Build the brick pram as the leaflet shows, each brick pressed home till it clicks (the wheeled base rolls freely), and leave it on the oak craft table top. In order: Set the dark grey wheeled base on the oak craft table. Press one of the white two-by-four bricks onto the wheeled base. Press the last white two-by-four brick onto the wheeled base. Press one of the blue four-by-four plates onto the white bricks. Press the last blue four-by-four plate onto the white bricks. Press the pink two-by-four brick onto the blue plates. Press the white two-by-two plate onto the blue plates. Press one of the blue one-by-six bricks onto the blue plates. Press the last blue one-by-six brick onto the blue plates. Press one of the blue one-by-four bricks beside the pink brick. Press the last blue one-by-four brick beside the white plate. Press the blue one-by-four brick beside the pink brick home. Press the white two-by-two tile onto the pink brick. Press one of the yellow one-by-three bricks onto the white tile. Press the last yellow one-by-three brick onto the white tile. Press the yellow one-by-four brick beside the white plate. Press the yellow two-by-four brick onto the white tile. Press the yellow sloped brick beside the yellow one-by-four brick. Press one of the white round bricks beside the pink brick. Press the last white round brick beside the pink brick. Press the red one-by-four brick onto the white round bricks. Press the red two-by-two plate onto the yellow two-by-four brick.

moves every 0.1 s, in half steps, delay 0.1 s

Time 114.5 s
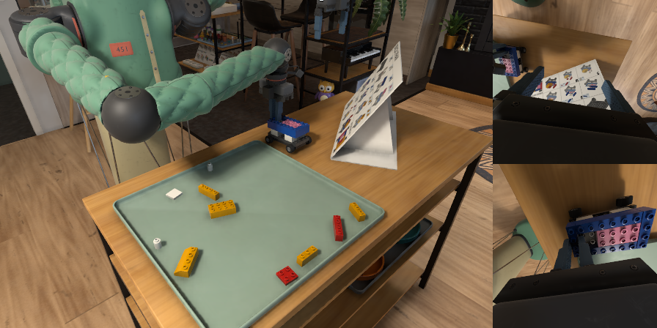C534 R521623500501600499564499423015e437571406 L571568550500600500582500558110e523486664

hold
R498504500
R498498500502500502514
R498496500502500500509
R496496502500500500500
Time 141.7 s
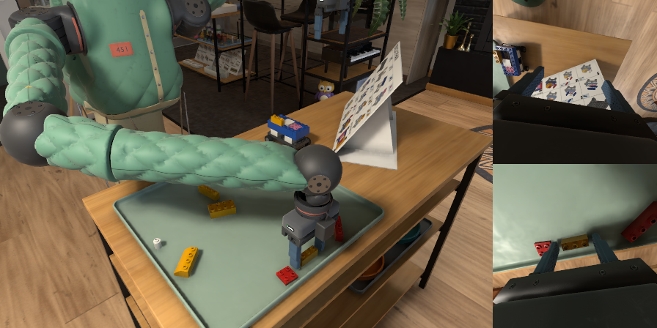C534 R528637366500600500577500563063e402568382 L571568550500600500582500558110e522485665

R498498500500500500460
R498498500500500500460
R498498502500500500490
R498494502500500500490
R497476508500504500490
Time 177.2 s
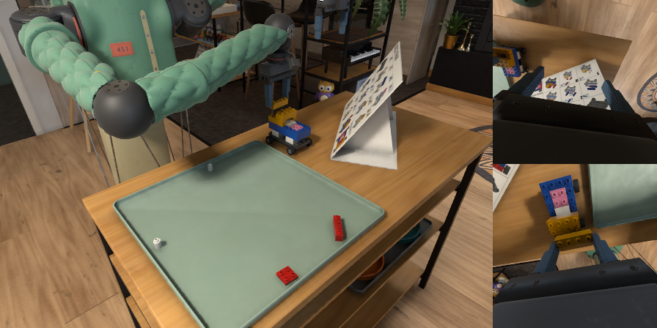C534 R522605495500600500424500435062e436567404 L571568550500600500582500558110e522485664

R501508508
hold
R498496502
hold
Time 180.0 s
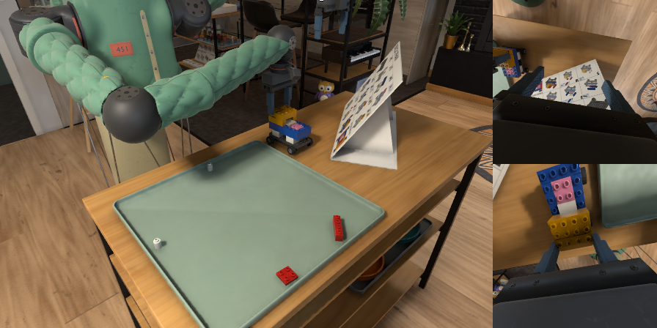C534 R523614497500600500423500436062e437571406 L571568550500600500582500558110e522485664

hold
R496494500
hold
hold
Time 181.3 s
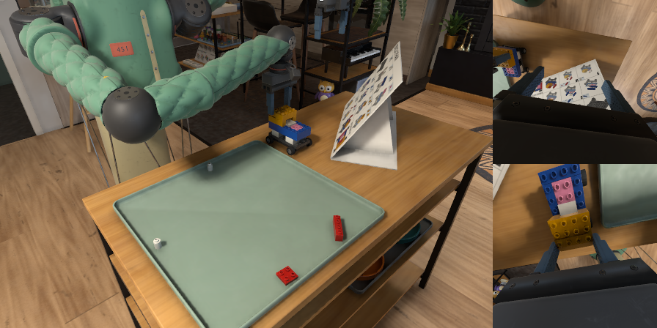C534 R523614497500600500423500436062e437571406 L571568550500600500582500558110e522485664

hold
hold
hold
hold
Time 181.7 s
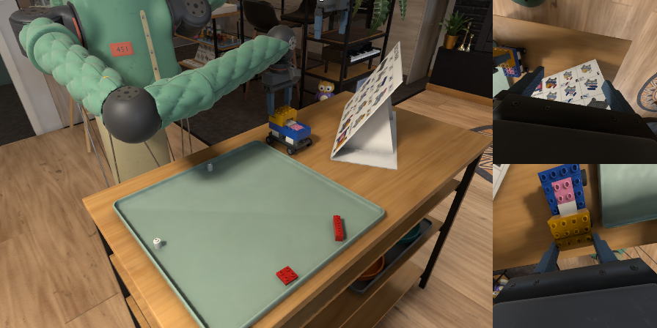C534 R523614497500600500423500436062e437571406 L571568550500600500582500558110e522485664

R496506502
R496510502
R498514500
R498516500
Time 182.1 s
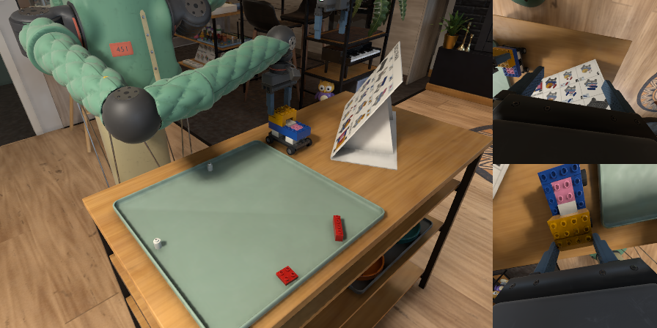C534 R523614498500600500423500436062e437571406 L571568550500600500582500558110e522485664

R498516500
R498518502
R496520502
hold
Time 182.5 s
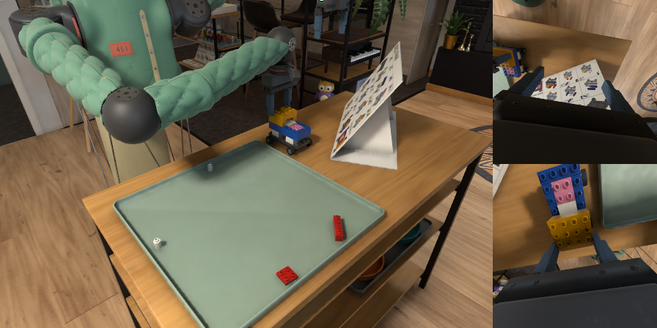C534 R523615497500600500423500436063e437572406 L570568550500600500582500558110e523485664

hold
R498516500
hold
hold
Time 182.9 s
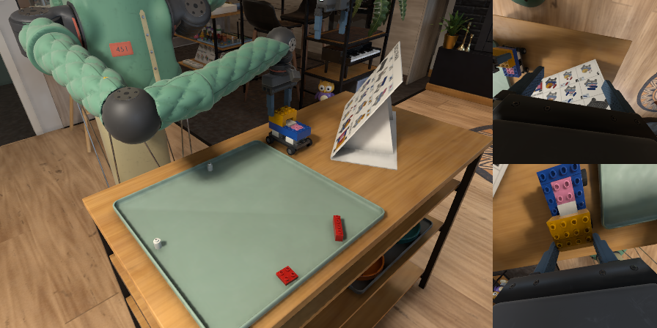C534 R523615497500600500423500436063e437572406 L571568550500600500582500558110e523485664

hold
R496506502
R496498502500500500514
R496496502500500500510
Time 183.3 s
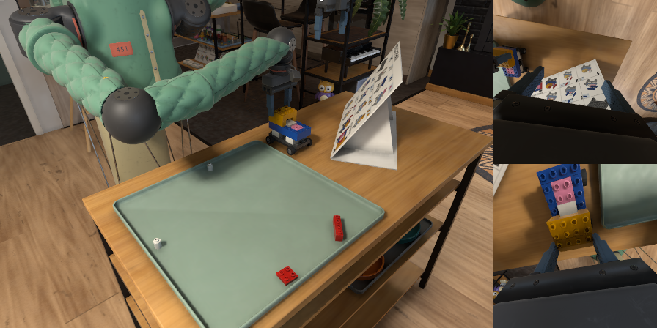C534 R523615497500600500423500436062e437572406 L571568550500600500582500558110e523486664

hold
hold
R496492502
R498474500
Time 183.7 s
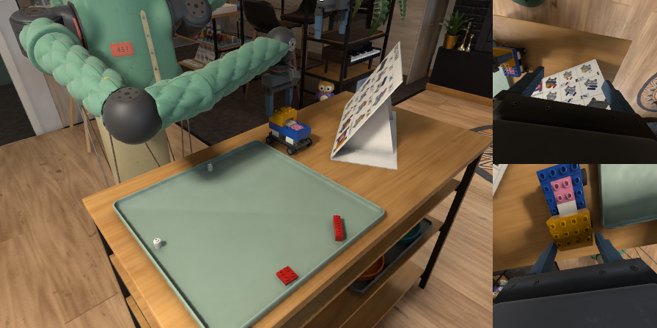C534 R523615497500600500423500436072e437572406 L571568550500600500582500558110e522485664

R494454495500498500497
R470454477500488500500
R441468453500478500484
R422490437500474500500
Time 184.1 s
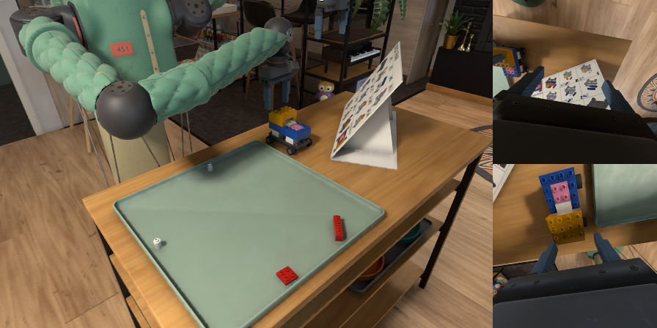C534 R519607494500600500427500431060e435568404 L571568550500600500582500558110e522485664

R418510435500472500485e425516446
R417524433500472500500e417526447
R420530435500472502486
R422532437500472502500
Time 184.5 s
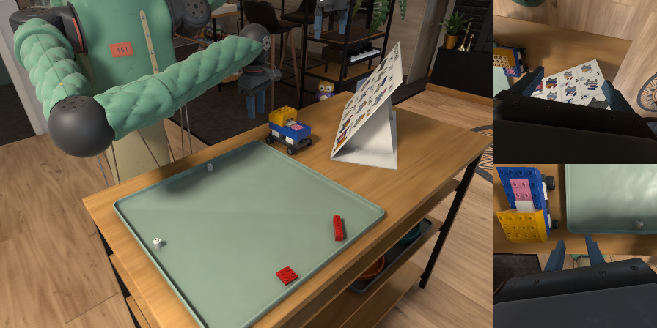C534 R503610480501600500443500418028e418570391 L570568550500600500582500558110e522486664

R420536435500472502500
R417536433500472500500
R420534435500472500500
R422536437500472500500
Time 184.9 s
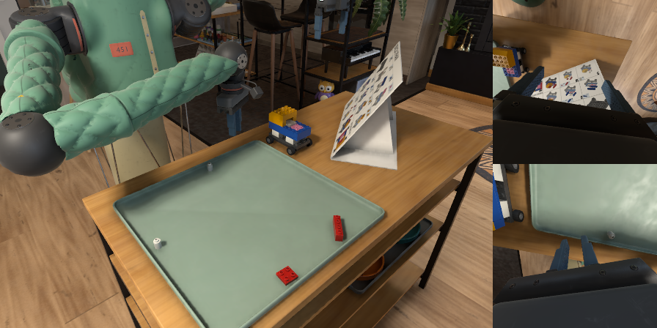C534 R486618466501600500461500408024e397573381 L571568550500600500582500558110e522485664

R426536440500474502500
R439532451500478502500
R454526463500484500500
R468520477500488500500
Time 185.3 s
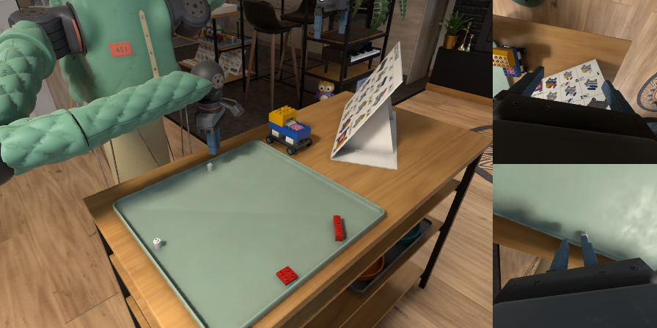C534 R472626454500600500478500402024e377575375 L571568550500600500582500558110e522486664

R479516486500492500500
R490510495
hold
hold
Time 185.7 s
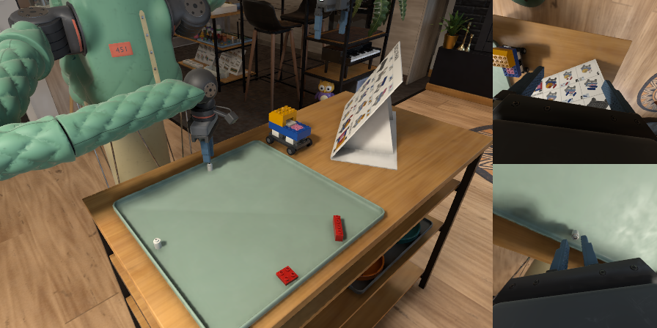C534 R469629451500600500483500401024e370577373 L571568550500600500582500558110e522486664

hold
R498516500
R498536498
R496540498
R498528498
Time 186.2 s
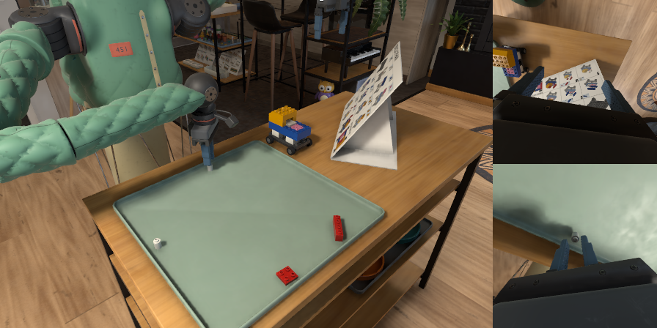C534 R469633451500600500483500402024e369579374 L571568550500600500582500558110e522486664

R498514502
R498504502
hold
R498496500500500500476
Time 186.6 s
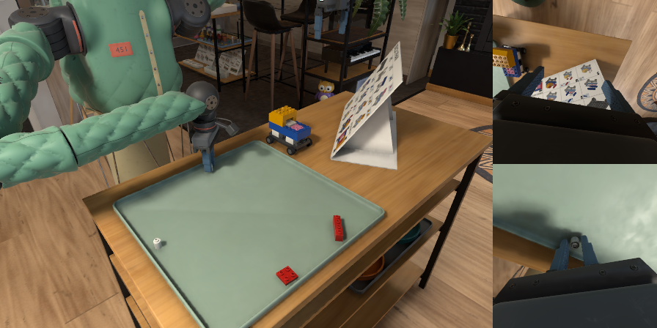C534 R469637451500600500483500402024e369581374 L571568550500600500582500558110e522486664

hold
hold
hold
R498494500
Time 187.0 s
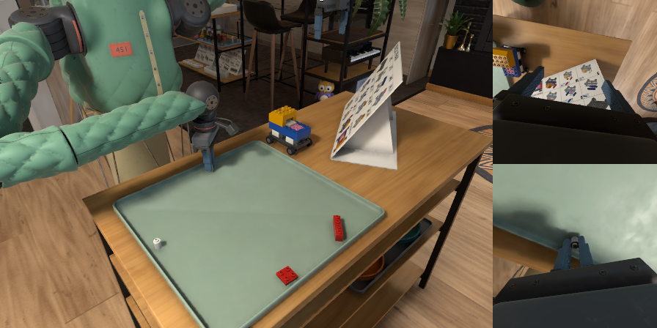C534 R469637451500600500483500401015e369581374 L571568550500600500582500558110e522486664

R502478502500496500500
R510460505500492500500e522474498
R539454514500482500500
R568456523500472500500
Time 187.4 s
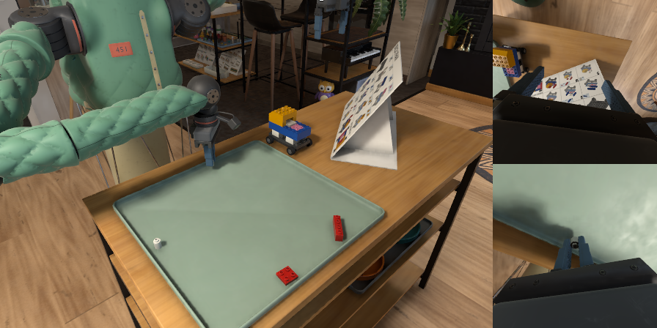C534 R471632452500600500487500401014e371579374 L571568550500600500582500558110e522486664

R585464531500466500500
R591468532500466498500
R591472532500466498500
R589472532500466498500
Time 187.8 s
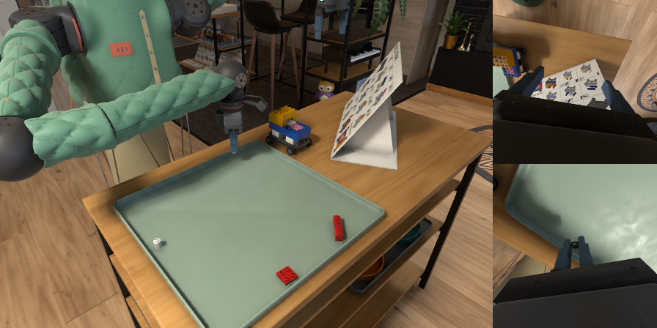C534 R490625458499600500511500401014e389573378 L571568550500600500582500558110e522486664

R589472532500466498500
R589472532500466498500
R589474532498468498500
R589474532498468498500
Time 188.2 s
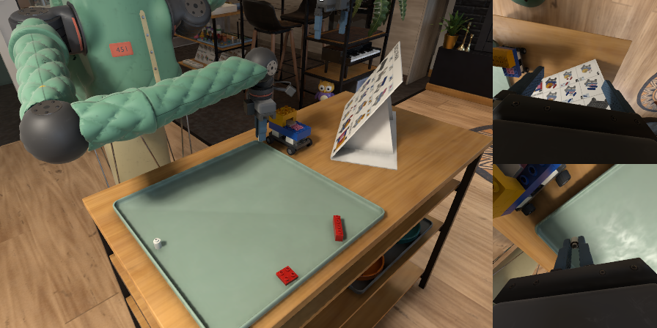C534 R510620465499600500536501407014e408569385 L571568550500600500582500558110e522485664

R587474529500468498500
R581476529500470498500
R566484523500474498500
R554490520500478498500
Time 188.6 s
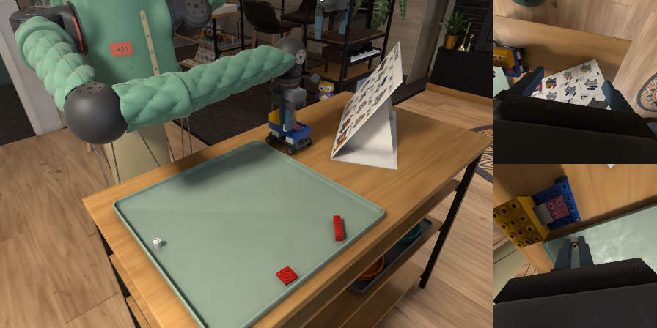C534 R528615471500600500556500417014e425565395 L571568550500600500582500558110e522485664

R535498512500486498500
R519504508500492500500
R508504505
hold
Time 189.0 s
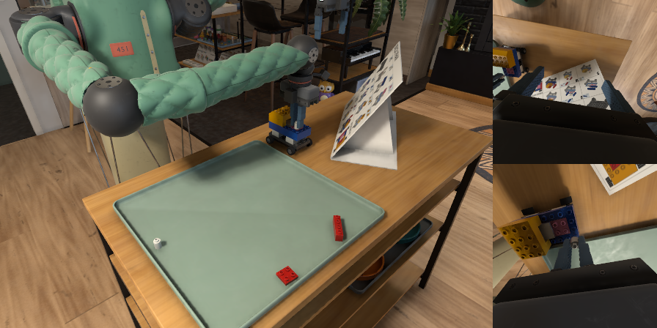C534 R535616474499600500564501423014e432564400 L571568550500600500582500558110e522485664

hold
hold
R496504500
R496510498
R496508498
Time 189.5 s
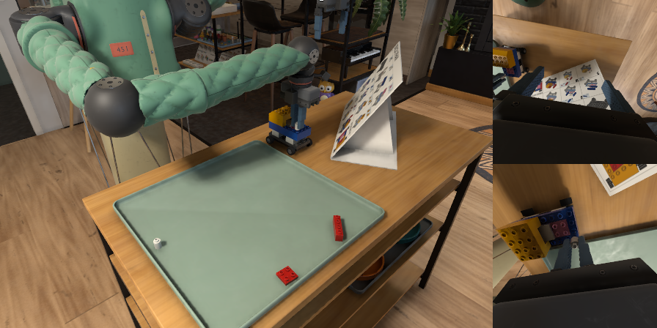C534 R535617473500600500564500423014e432564401 L571568550500600500582500558110e522485664

R498504500
R498502502
R496502502
hold
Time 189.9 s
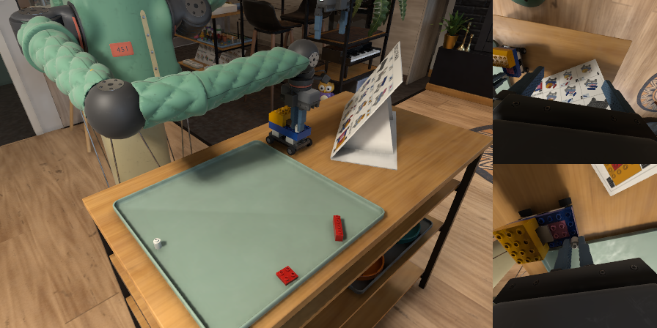C534 R536618473500600500564500423014e432565401 L571568550500600500582500558110e522485664

R496500500
R498502500
hold
hold
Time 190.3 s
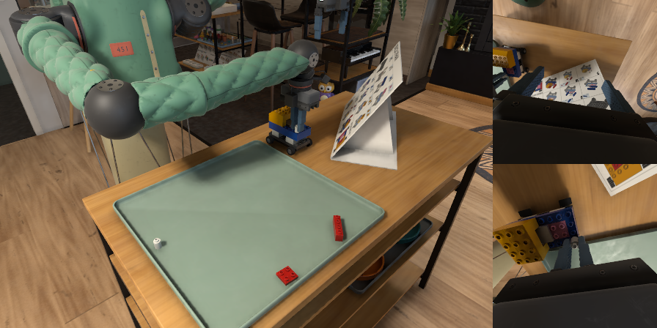C534 R535619473500600500564500423014e432565401 L571568550500600500582500558110e522485664

hold
hold
R496504500
R496508500
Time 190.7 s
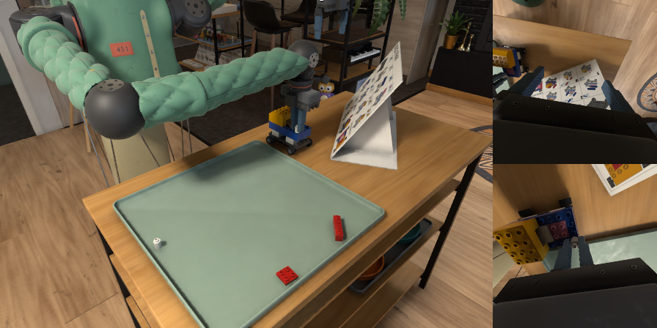C534 R536619473500600500564500423014e432565401 L571568550500600500582500558110e522485664

R496508502
R496510502
hold
hold
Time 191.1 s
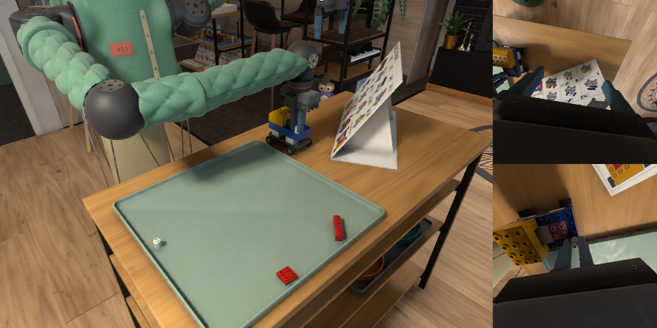C534 R535619473500600500564500423014e432566401 L570568550500600500582500558110e522485664

hold
R498504500
R496498500500500500515
R496496502500500500509
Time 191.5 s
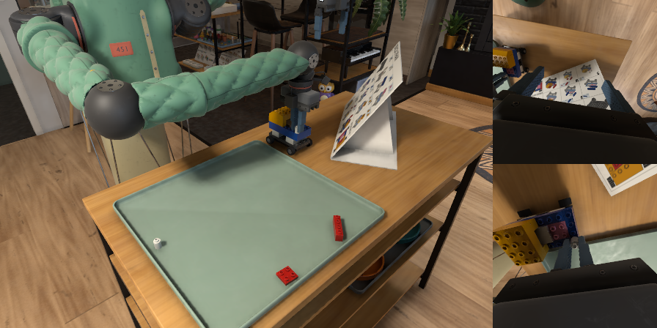C534 R536619473500600500564500423014e432566401 L571568550500600500582500558110e523485664

hold
hold
R496492500
R498474500
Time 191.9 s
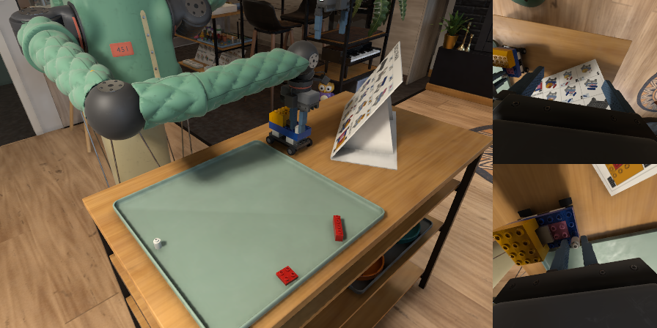C534 R535619473500600500564500423023e432566401 L571568550500600500582500558110e522485664

R494456495
R471456473
R446468444
R429486426500502500500
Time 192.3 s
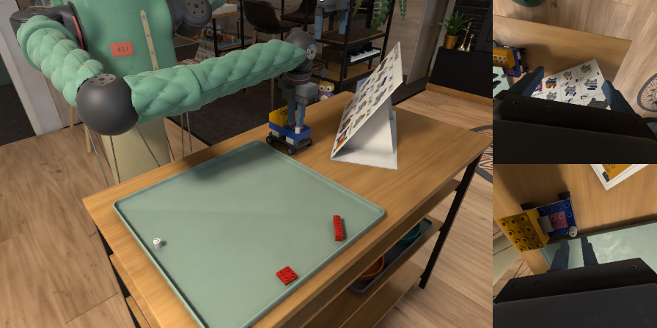C534 R532612469500600500564500423023e430562398 L571568550500600500582500558110e522485664

R426504424500502500503
R426512424500502500500
R426512424500502500504
R426512424500502500500
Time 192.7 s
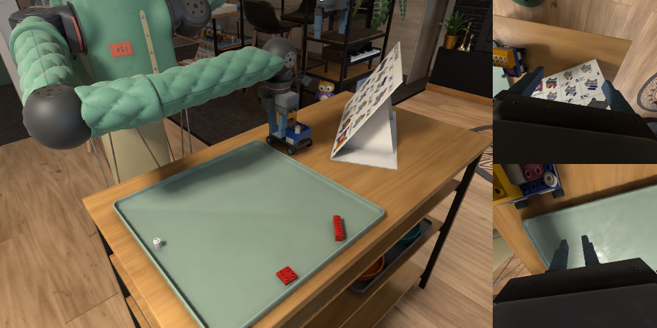C534 R516613453500600500563500422027e412562387 L571568550500600500582500558110e522485664

R428510424
R428510422500502502500
R426510422500502502503
R426512422500502500500
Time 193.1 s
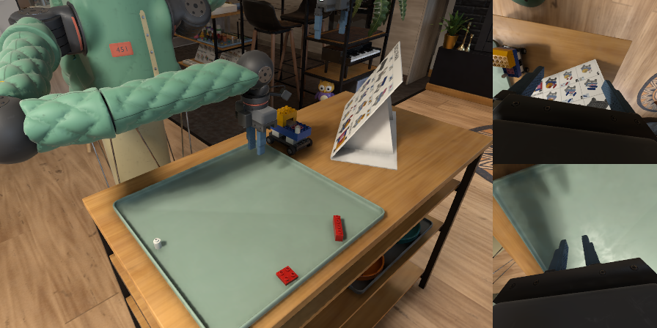C534 R501616436500600500562500421031e392563377 L571568550500600500582500558110e522485665

R426512424500502500500
R426512424
R424512421500502500500
R426510422500502500500
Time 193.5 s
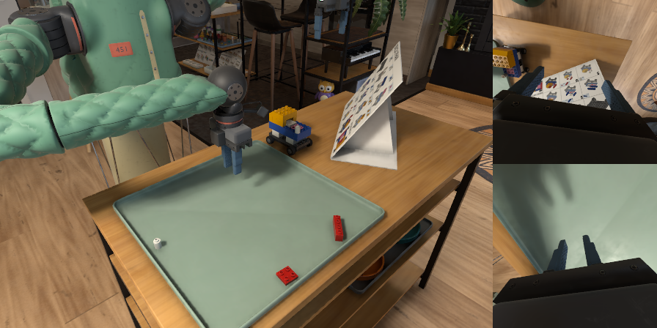C534 R486619419500600500561500421030e372565372 L571568550500600500582500558110e522485664

R426510422500502500500
R426510422500502500500
R428512424
R426512422500502502500e420498499
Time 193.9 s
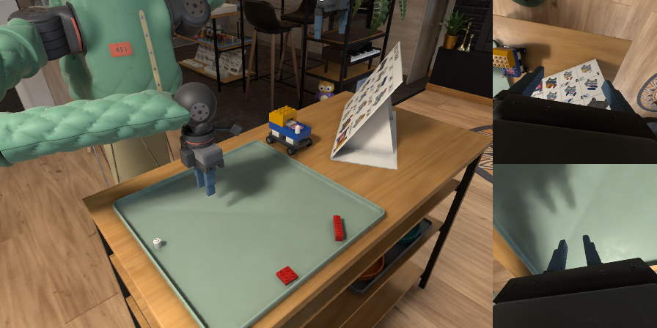C534 R471622402501600500560500420030e351565369 L571568550500600500582500558110e522485665

R428512424e423496502
R428512424498502500500e427494504
R431512430
R442512441500502500500
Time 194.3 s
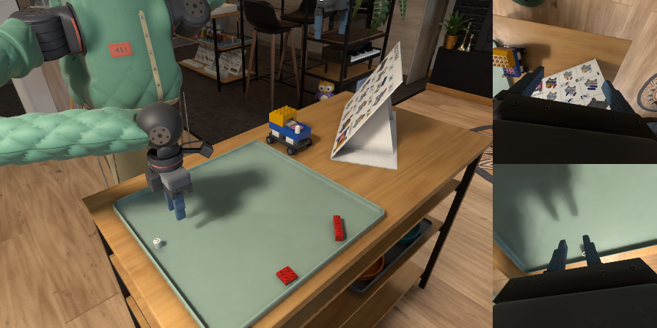C534 R456625386500600500559500419030e332564370 L571568550500600500582500558110e522486665

R457512453
R469514469500502500500
R482512482
R491506493
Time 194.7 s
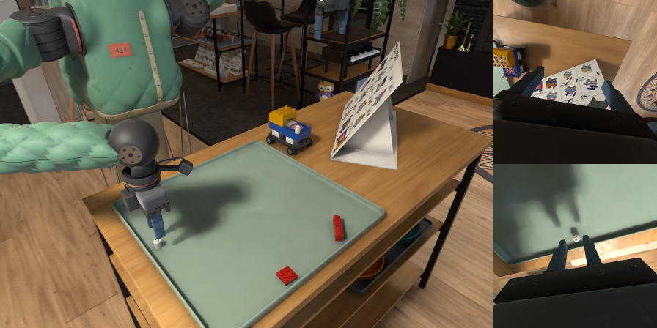C534 R448628377500600500558500418030e322565371 L571568550500600500582500558110e522486665

hold
hold
hold
R498518500
R498536498
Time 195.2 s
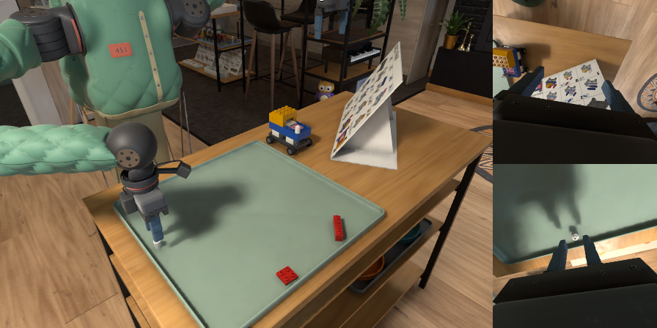C534 R447629377500600500558500418030e321565372 L571568550500600500582500558110e522486664

R496540498
R496528500
R498514502
R498502502
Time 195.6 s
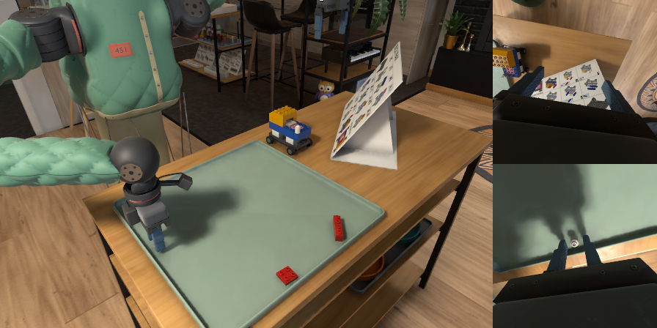C534 R447637376500600500558500418030e321569372 L571568550500600500582500558110e522486664

hold
R498498502500500500470
hold
hold
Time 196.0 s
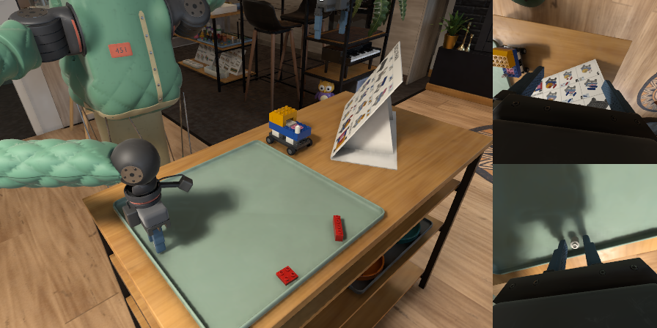C534 R447637376500600500558500418030e321569372 L571568550500600500582500558110e522486665

R498496500
hold
hold
R500486504
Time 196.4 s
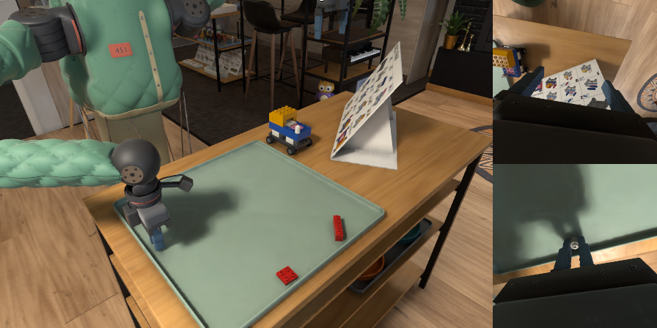C534 R447637376500600500558500418014e321569372 L571568550500600500582500558110e522486664

R505466507
R522454524
R545458551500498500500
R563468571e580490488
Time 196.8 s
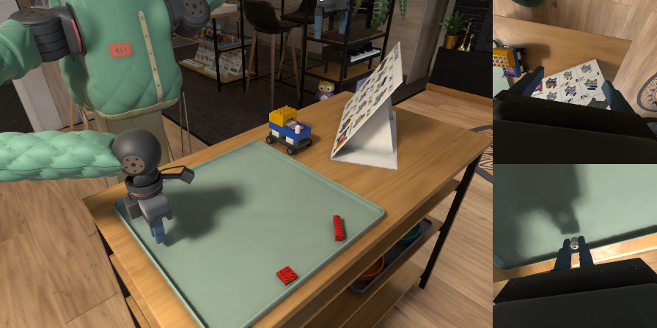C534 R449631378500600500558500418014e323567371 L571568550500600500582500558110e522486665

R570476576
R570478578
R568482580500498500500
R570480580
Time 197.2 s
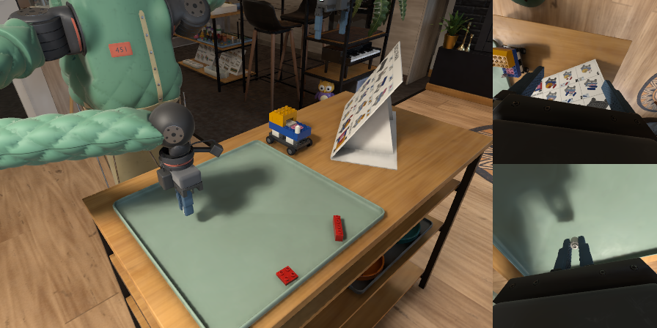C534 R464626394500600500558500419014e340566369 L571568550500600500582500558110e522486664

R570482578500498498500
R572480578
R570480578500498500500
R570480578e603494515
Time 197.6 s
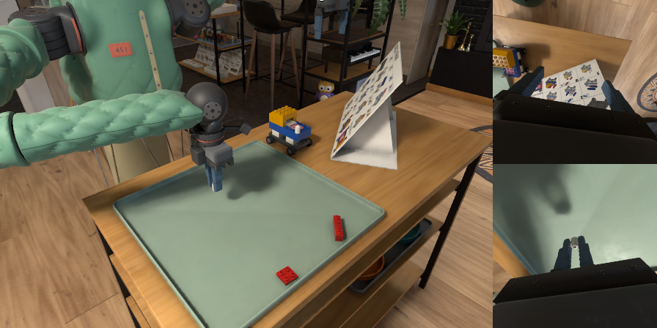C534 R479623411500600500560500420014e360567370 L571568550500600500582500558110e522486664

R570480578500498498500
R572478580
R572480580
R570480578500498500500
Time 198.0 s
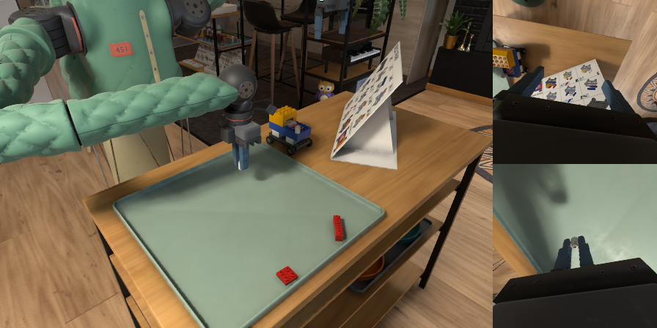C534 R495619428500600500561500420014e381565374 L571568550500600500582500558110e522485664

R570480580
R570482576500498498500
R570480578
R570480580500498498500
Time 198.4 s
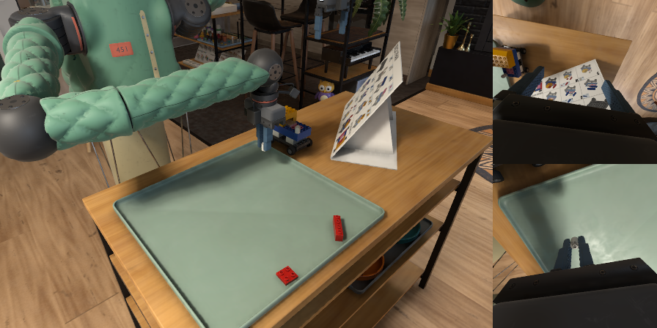C534 R511615445500600500562500421014e402564381 L571568550500600500582500558110e522485664

R572480580500498500500
R572480580
R572480580
R568484576500498498500
